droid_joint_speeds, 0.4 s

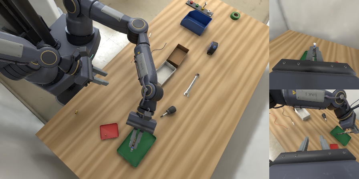R joints 37 -4 60 140 111 -9 -141, 384 -89 209, 64 32 -69, 61 -77 21, 40. L joints -2 92 72 50 136 -39 -55, 612 -264 144, 10 -91 -41, -99 -11 0, 9. Torso joints 486. Camera 593 -285 772, -12 35 -93, 89 45 5

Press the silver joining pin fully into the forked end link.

[0.00, 0.00, 0.00, 0.00, 0.00, 0.00, 0.00, 0.64, -0.13, 0.13, 0.03, -0.40, 0.00, -0.21, -0.19, 1.00, 0.000]
